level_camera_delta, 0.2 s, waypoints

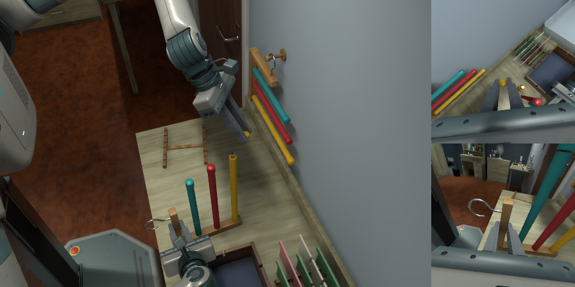R -163 917 521, -32 45 83, 93 0 36, 19. L 34 663 635, 47 87 -15, -34 1 -94, 21. Base. Camera 1029, -4 74 67, 100 6 0

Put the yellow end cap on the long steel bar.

R500501500499499499481 L477473470500507500479 B500500500
